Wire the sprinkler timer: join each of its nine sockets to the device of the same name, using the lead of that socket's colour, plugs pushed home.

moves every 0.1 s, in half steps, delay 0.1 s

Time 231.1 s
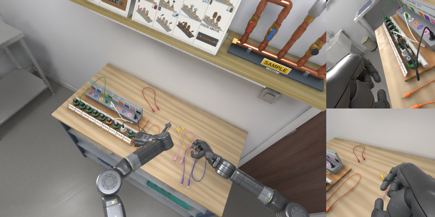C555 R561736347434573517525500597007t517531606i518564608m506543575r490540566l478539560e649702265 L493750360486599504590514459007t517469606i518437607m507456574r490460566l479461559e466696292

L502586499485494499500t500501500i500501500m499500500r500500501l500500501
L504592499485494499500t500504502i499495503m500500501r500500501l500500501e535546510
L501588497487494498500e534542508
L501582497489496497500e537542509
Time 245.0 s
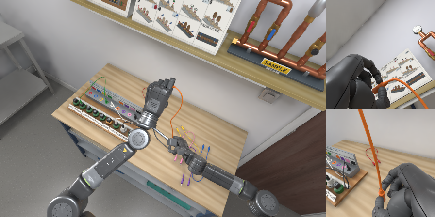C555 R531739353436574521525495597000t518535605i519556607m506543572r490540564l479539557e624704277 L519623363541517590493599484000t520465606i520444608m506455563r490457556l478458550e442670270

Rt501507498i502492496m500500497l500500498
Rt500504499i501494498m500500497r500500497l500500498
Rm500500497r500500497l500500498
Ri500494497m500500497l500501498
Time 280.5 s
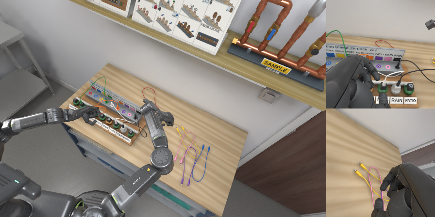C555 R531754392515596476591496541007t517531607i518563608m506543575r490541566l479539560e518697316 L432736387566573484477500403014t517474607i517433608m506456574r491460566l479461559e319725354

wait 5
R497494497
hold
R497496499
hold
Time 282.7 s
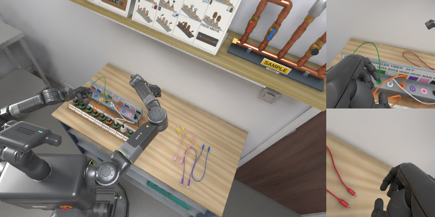C555 R511755445519596479583496556007t517531607i518563608m506543575r490541566l479539560e513696366 L415736422568573496494500400014t517474607i517433608m506456574r491460566l479461559e310725368

hold
hold
hold
hold
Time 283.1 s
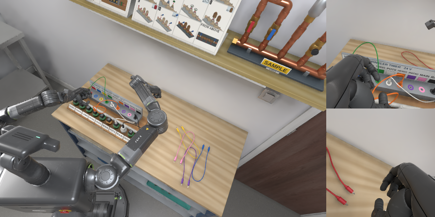C555 R511754442519596479583496556007t517531607i518563608m506543575r490541566l479539560e512697366 L415735419568573496494501400014t517474607i517433608m506456574r491460566l479461559e310725368

hold
hold
hold
hold
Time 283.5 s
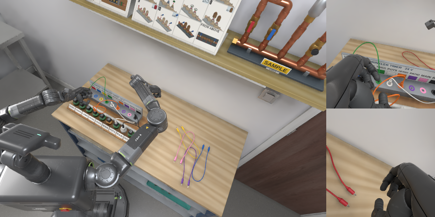C555 R511754443519596479583496556007t517531607i518563608m506543575r490541566l479539560e512697366 L415736420568573496494500400014t517474607i517433608m506456574r491460566l479461559e310725368

R497508499498500501500
R497522499496502499500
R499540498494504500500
R499556496492506501500
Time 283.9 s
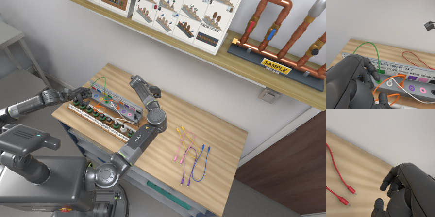C555 R511756443518596478583497556007t517531607i518563608m506543575r490541566l479539560e511698366 L415736420568573496494500400014t517474607i517433608m506456574r491460566l479461559e310725368

R499572496489506499500
R499582496489506499500
R499580496490506501500
R499572496492506501500e466534518
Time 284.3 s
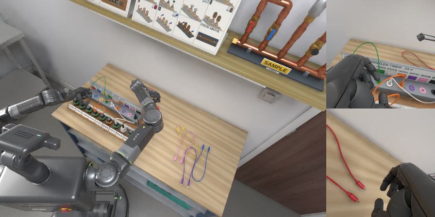C555 R511770442517594470585501552007t517531607i518563608m506543575r490541566l479539560e507705370 L415736420568573496494500400014t517474607i517433608m506456574r491460566l479461559e310725368

R497556497e473524513
R499540498e484524508
R499526498500500500500
R499516498
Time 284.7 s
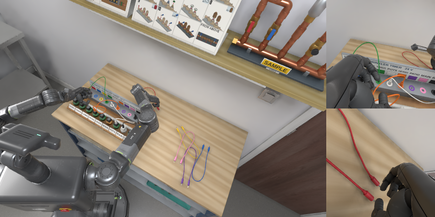C555 R511783442516593466587503550007t517531607i518563608m506543575r490541566l479539560e502712373 L415736420568573496494500400014t517474607i517433608m506456574r491460566l479461559e310725368

hold
hold
hold
R499502496
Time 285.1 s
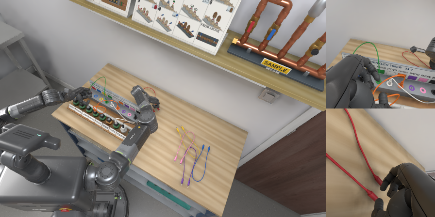C555 R511786442516593466587503550007t517531607i518563608m506543575r490541566l479539560e501713373 L415736420568573496494500400014t517474607i517433608m506456574r491460566l479461559e310725368

R499510496
R496516495
R494518496
R492516494
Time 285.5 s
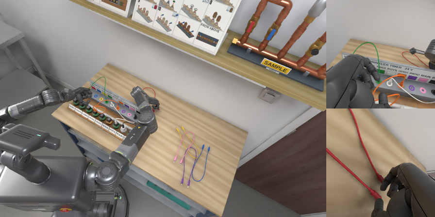C555 R511789442516593466587503550007t517531607i518563608m506543575r490541566l479539560e501715373 L415736420568573496494500400014t517474607i517433608m506456574r491460566l479461559e310725368

R492514494501500502500
R492508494
R494504494
hold
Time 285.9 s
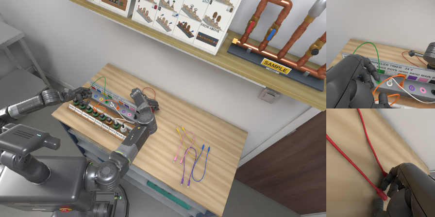C555 R510792441515593466587504550007t517531607i518563608m506543575r490541566l479539560e500716373 L415736420568573496494500400014t517474607i517433608m506456574r491460566l479461559e310725368

hold
hold
hold
R500498500499502498500t500505500i500495500
R503498501
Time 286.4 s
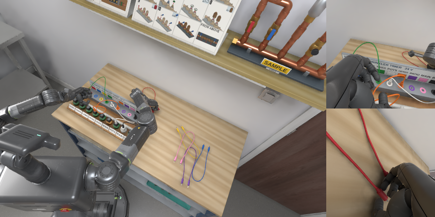C555 R509792441515593466587504550007t517531607i518563608m506543575r490541566l479539560e500716373 L415736420568573496494500400014t517474607i517433608m506456574r491460566l479461559e310725368

Ri500495500
Ri500495500
Rt500499499i500498499m500501499r500500499
Rt501504496i501494496m500500497r500500497l500500498
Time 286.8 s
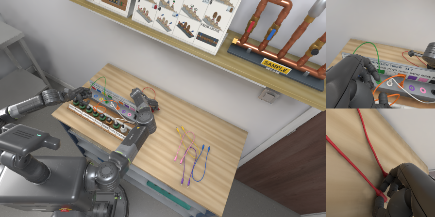C555 R510792441516593466587503549001t517535607i518559608m506543574r490541566l479539560e499717373 L415736420568573496494500400014t517474607i517433608m506456574r491460566l479461559e310725368

Rt502510494i502490494
Rt502511494i502490494m500500497r500500497l501500497
Rt501508497i502493497m500500497r500500497
R499492498t500505498i501495499m500500497r500500497l501501497 Lt500499500
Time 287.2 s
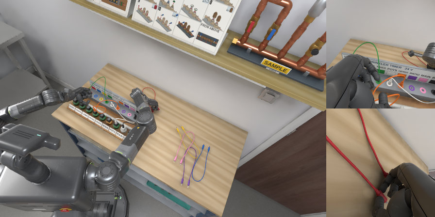C555 R510792441516593466587504549001t518535606i519557607m506543571r490540563l479539558e499717373 L415736420568573496494500400014t517474607i517433608m506456574r491460566l479461559e310725368

R499486498m500500497r500500497
R499476498i500495498m500500497r500500497l500500498
R499464498m500500497l500500498
R499452498m500500497r500501497l500500498
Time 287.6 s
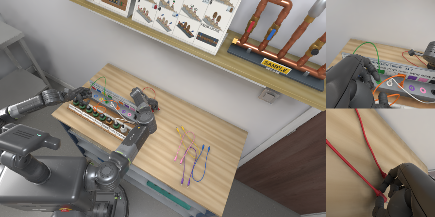C555 R510790441516593466587504549001t517535606i519557608m506543567r490540560l479540555e500716373 L415736420568573496494500400013t517473607i517433608m506456574r491460566l479461559e310725368

R499442496
R497434497501498497500i501495497m500501498l500501498e513462496
R499430498504494492500e515458495
R497428499504488488500m500501498r499501499
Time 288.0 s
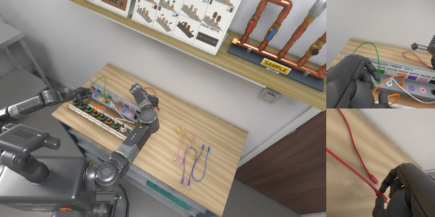C555 R510779441516593466587503550001t517535606i518557608m506544564r490541557l479540552e503710372 L415736420568573496494500400013t517473607i517433608m506456574r491460566l479461559e310725368

R497428499508484485500
R497428499511480482500
R497426499512476479500
R497426499514474479500
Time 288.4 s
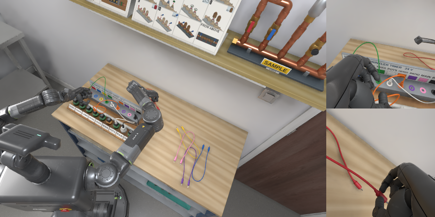C555 R510764442529592474581491559001t517535606i519557608m506545563r490542556l478541551e508701369 L415736420568573496494500400013t517473607i517433608m506456574r491460566l479461559e310725368

R499426498515474480500e529462478
R497428499517474482500e529462472
R497428499519472481500e529468472
R497430499520472483500e530474469
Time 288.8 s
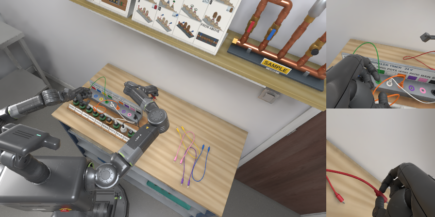C555 R511749443546588491566473571001t517535606i519557608m506545562r490542556l478541551e514694364 L415735420568573496494500400013t517473607i517433608m506456574r491460566l479461559e310724368

R497426499520472485500
R496428499521472487500
R492430501523472488500
R488430502524474490500
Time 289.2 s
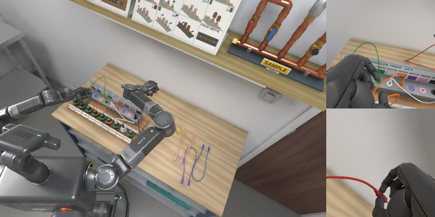C555 R511735444555582514546456577001t517535606i519557608m506545562r490542556l478541551e521689356 L415736420568573496494500400013t517473607i517433608m506456574r491460566l479461559e310725368

R482430502523472492500e525486467
R480432502523472492500e523488467
R478430503523472494500e523492467
R478432503524472496500e523500467
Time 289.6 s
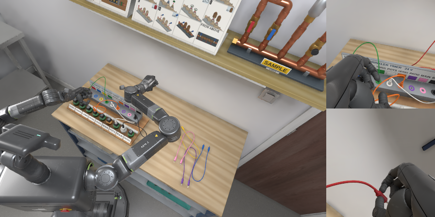C555 R508720445555574538528440576001t517535606i519557608m506545562r490542556l478541551e526686349 L415736420568573496494500400013t517473607i517433608m506456574r491460566l479461559e310725368

R478430503525470498500r500501499l500501499e521500468
R477434501525470498500
R475432502525470500500
R474436498523472501500t501505498
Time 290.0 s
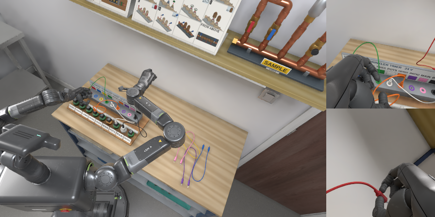C555 R503706447547564561511428568001t517535606i519557608m506545562r490543556l478542551e531686342 L415736420568573496494500400013t517473607i517433608m506456574r491460566l479461559e310725368

R472438497521474501500
R470440493520476502500
R468444492518478503500e509498482
R467446490516478505500e506496485
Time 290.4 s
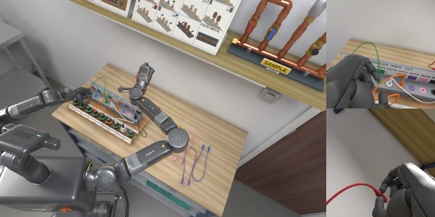C555 R497694448533554577500418557001t518535606i519557608m506545562r490543556l478542550e534688337 L415736420568573496494500400013t517473607i517433608m506456574r491460566l479461559e310725368

R467446490516478505500
R467446488516478505500
R465446489516478505500
R463450485515480506500
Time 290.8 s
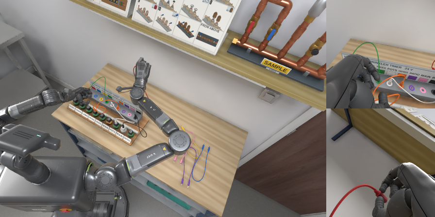C555 R490683447519545587494412547001t518535606i519557608m506545562r490543556l478542550e536688334 L415736420568573496494500400013t517473607i517433608m506456574r491460566l479461559e310725368

R463454483512482504500
R459458478509486503500
R457460472509488503500
R454462469508490504500e497486499
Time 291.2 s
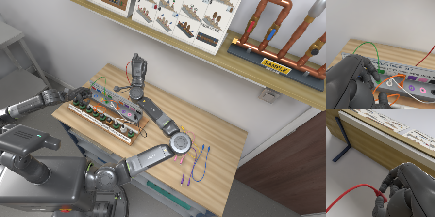C555 R483673444506538592492408538001t518535606i519557608m506545562r490543556l478542550e536688333 L415736420568573496494500400013t517473607i517433608m506456574r491460566l479461559e310725368

R456464468505490503500
R456460470505490503500
R459454471508490504500
R464442474508490504500
